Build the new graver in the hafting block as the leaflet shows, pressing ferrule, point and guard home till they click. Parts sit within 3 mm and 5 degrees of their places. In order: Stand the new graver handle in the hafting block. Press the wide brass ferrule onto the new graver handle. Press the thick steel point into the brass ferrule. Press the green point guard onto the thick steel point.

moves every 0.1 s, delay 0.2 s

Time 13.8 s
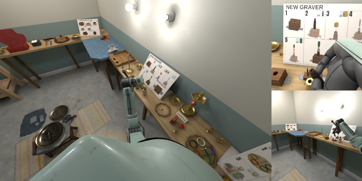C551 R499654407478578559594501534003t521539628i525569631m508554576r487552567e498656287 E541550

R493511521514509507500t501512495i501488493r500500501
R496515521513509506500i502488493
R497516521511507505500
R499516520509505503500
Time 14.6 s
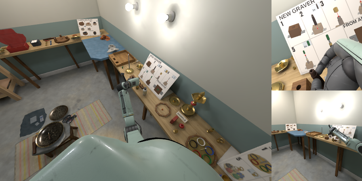C551 R494663426483552584599508515003t521539629i524569631m508554576r487552568e495654290 E541550

Rt501505498i501494496r500500499
hold
R500500501
R500500507
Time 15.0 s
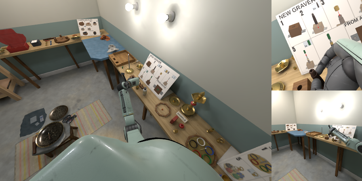C551 R494663426483552584599508515003t521539629i524569631m508554576r487552567e495654290 E541550

R499500515501500500500
R499501525
R498501532501500500500i501493496r500500501
R498502534t501507497i502492495
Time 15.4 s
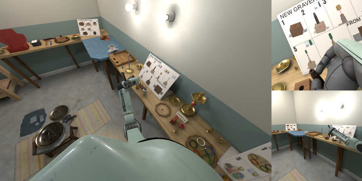C551 R494663432483551584599508515003t521539629i524569631m508554576r487552567e494650296 E541550

R498503533501500499500t501508497i502491495
R498503530t501509496i502490494
R498504525t501510496i502489494
R499505517t501511495i502488493
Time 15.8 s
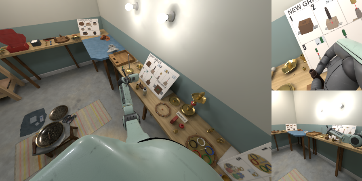C551 R493665446483550585599507515003t521539628i525569631m508554576r487552568e492640309 E541550

R500505509
R500503504
Rt501510496i502489494
Rt501506498i502493496r500500499
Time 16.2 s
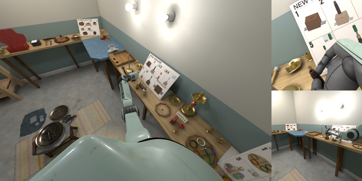C551 R492667453484550585599507515003t521539628i524569631m508554576r487552568e491634314 E541550

Rt501505498i501494496
hold
R500502500501501501500
R500504500501501502500
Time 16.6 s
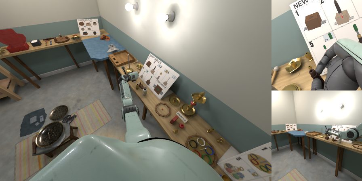C551 R492667453484550585599507515003t521539628i524569631m508554576r487552567e491634314 E541550

R500504500
R500504500
R500505500
R500504500
